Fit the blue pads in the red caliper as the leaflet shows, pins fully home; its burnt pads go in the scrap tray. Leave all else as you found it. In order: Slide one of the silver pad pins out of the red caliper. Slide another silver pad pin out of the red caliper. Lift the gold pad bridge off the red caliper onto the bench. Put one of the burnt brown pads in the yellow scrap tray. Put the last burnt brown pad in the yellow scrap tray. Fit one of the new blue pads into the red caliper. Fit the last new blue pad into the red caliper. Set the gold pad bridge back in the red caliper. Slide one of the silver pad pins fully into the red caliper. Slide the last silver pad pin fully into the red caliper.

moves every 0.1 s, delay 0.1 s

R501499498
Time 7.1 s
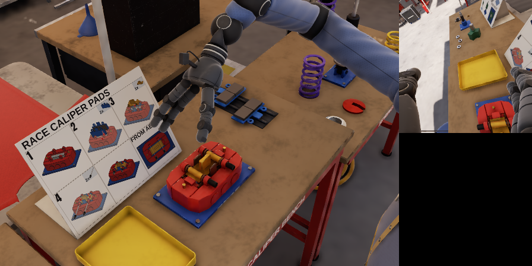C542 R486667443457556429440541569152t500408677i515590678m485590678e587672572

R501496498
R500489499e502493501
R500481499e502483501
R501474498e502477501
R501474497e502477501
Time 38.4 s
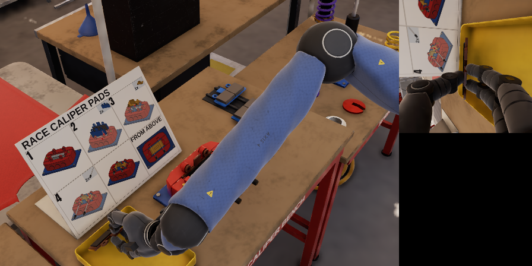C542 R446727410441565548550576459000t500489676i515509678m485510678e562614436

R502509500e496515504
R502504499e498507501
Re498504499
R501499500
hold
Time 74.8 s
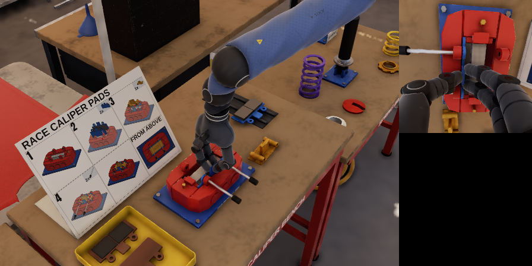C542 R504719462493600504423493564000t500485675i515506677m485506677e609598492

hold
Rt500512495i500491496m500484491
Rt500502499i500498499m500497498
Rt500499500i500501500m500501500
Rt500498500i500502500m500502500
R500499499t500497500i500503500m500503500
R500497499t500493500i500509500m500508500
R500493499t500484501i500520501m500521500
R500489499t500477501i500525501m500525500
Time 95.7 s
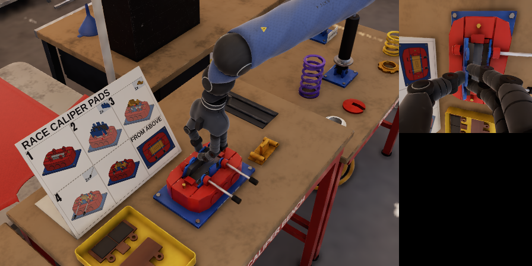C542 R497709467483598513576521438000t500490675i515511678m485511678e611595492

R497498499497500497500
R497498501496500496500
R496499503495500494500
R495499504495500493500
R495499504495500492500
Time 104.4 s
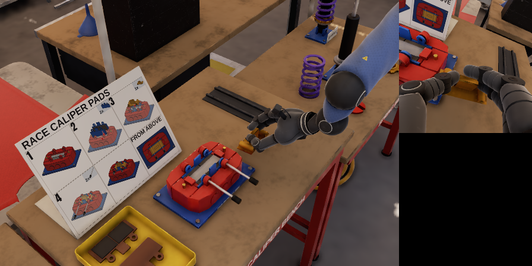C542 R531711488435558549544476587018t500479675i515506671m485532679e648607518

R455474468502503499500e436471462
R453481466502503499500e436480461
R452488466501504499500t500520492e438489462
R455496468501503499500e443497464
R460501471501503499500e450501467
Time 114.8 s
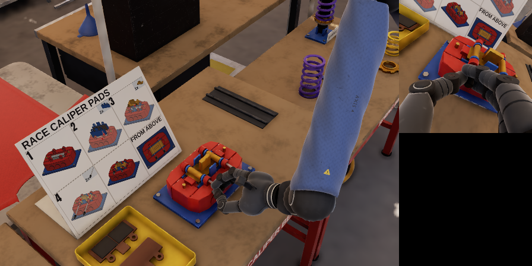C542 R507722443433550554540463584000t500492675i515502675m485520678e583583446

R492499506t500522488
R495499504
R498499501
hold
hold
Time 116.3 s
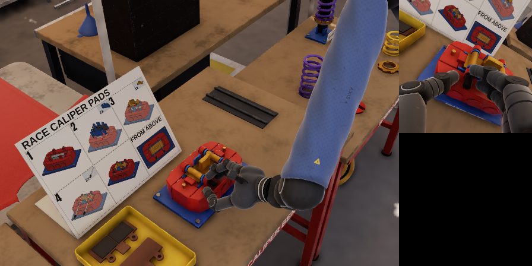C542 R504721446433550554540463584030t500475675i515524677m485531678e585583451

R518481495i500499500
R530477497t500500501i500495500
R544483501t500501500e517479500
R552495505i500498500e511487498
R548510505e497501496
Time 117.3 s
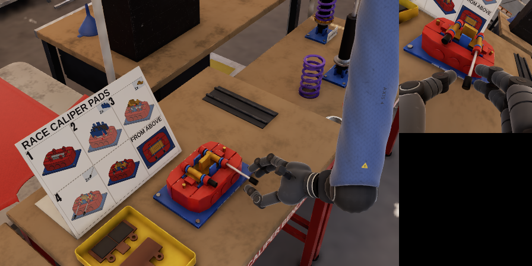C542 R532723449432550554540464584031t500473677i515526678m485526678e585580446

hold
hold
R500499499
hold
Rt500505500i500495500m500496500
R500499499t500506500m500495500
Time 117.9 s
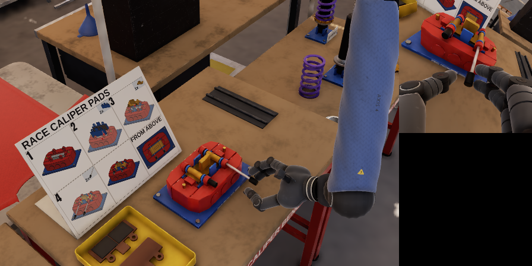C542 R532724449432550554540463584030t500473677i515526678m485526678e584581446

Rt500506500i500494500m500495500
R500499499t500506500i500494500m500495500
R500499499t500506500i500494500m500495500
Rt500506500i500494500m500495500
Rt500506500i500494500m500501500
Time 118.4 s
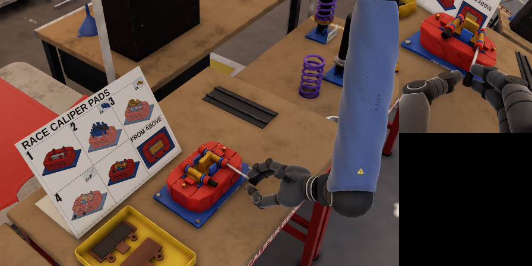C542 R532724449433550554540463584012t500483677i515517678m485519678e584581446

Rt500506500i500494500m500501500
Rt500501500i500494500
Ri500493499
R500499499500499500500t500511495i500492496m500491497
Rt500522489i500487493m500483493
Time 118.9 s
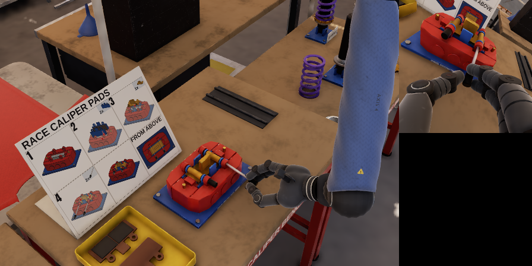C542 R532724449432550554540463584003t500488677i515508678m485520678e584581446

Rt500528484i500484491m500477490
Rt500519490i500490495m500480492
Rt500512494i500495498m500484494
R501496499t500508497i500499500m500487496
R500494499
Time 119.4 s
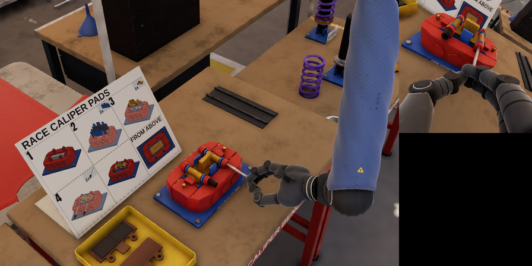C542 R532724449432550553539463584000t500492675i515503675m485520678e585581447

R498493500
R495494502
R491496506
R487498509
R484498512t500511495i500496498m500485494
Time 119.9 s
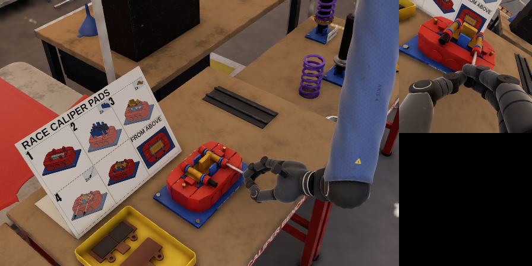C542 R529722451432550554539463584000t500491676i515504675m485520679e588580451

R481498514t500514493i500494497m500483493e514504525
R480498515t500516492i500492496m500481492e514506527
R480498514t500519491i500491496m500479492e516514536
R484499512t500521489i500489495m500477491e516519540
R489499509t500523487i500488493m500475489e514518534
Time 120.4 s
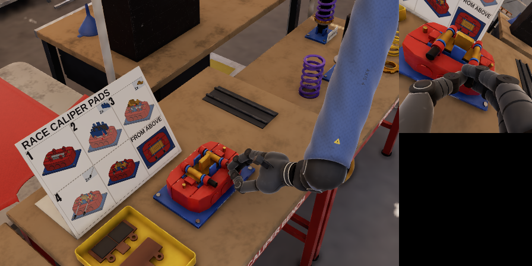C542 R518722460433551554540463584000t500492675i515502675m485520678e595584468

R492499506i500488494m500474489e509512521
R495500503e505508513
R498499501
hold
hold
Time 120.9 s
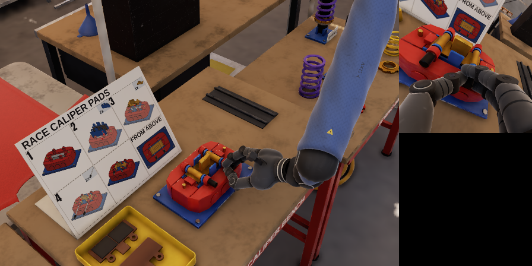C542 R516722461432551554539463584000t500492675i515501674m485520678e597587473

Rt500512494i500494497m500487495
R499499500t500501500i500499500m500499500
Rt500499500i500502500m500501500
R499498500t500498500i500503500m500503500
Rt500497499i500505500m500503500
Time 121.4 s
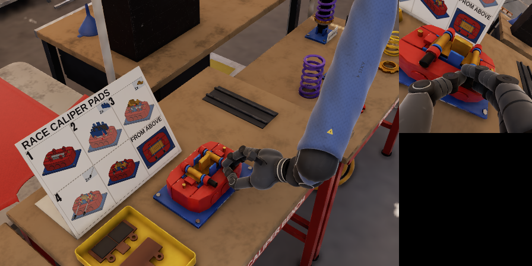C542 R516722462432550554539463584000t500490676i515502674m485522678e597587473

Rt500490500i500513502m500507500
Rt500482501i500519503m500515500
R502498497t500475501i500530504m500521500
R504494496t500476501i500540503m500518500
R506489493t500477501i500526501m500508500
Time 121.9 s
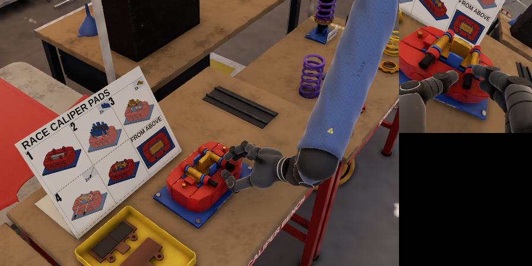C542 R516721462432550554540463584038t500473675i515526677m485540679e598586473

R511480486498501499500t500481501i500509500m500500499
R517470479496502499500t500492500i500498500m500496500
R520464474494503499500t500502500
R521466472494503499500t500506500e523468489
R516474477495502499500m500499500e519475490
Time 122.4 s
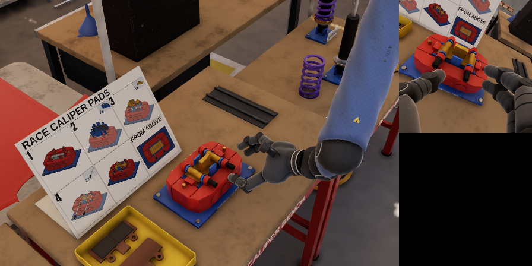C542 R525706452434555552542470586064t500455677i515541678m485541678e607572467

R510483484496502499500i500499500
R505491492
R502497496
hold
hold
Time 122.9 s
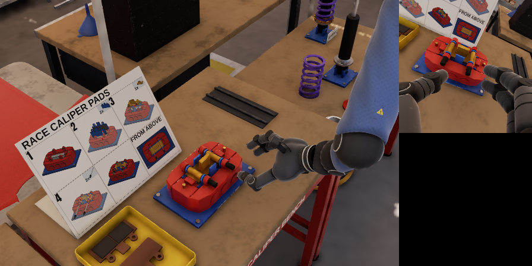C542 R528702448436557551543472586061t500458677i515541678m485541678e610567465

hold
hold
R500498498
hold
R500499498
hold
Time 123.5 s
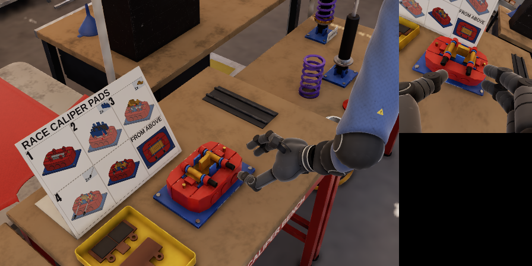C542 R528702448436557551543472586061t500458677i515541678m485541678e610567465

hold
hold
hold
hold
hold
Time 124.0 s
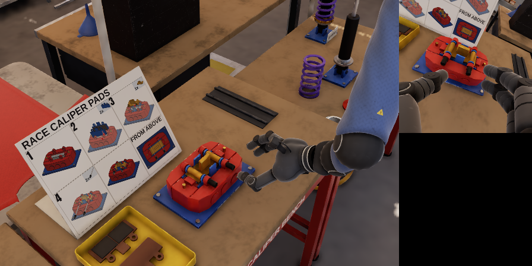C542 R528702448436557551543472586061t500458677i515541678m485541678e610567465

done
